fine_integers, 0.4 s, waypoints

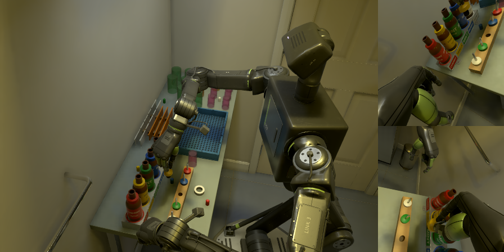R 449 34 193, 1 0 -100, 67 75 0, 0, tips 15 37 125, 16 54 125, 6 44 65, -10 41 57, -21 40 52. L 476 281 121, -1 0 -100, -65 76 1, 41, tips 15 -8 124, 15 -85 125, 6 -44 75, -10 -40 66, -21 -39 59. Base. Camera 410 800 1021, -3 -77 -64, -100 2 2
44867,3412,19260,11166,29274,-8,0,1485,3691,12462,1628,5398,12538,644,4377,6508,-991,4069,5747,-2139,4048,5243,47572,28107,12129,10799,-29401,-78,4090,1505,-837,12418,1467,-8452,12542,592,-4401,7501,-966,-4012,6573,-2142,-3917,5908,0,0,0

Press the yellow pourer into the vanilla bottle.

52759,5006,24313,12637,28719,-75,0,1614,4875,12023,1834,4265,12143,646,4480,6227,-1057,4293,5579,-2138,4163,5081,47568,28096,12136,10799,-29403,-90,4048,1501,-830,12417,1469,-8470,12543,592,-4390,7539,-968,-3944,6574,-2137,-3923,5880,-4,-8,2
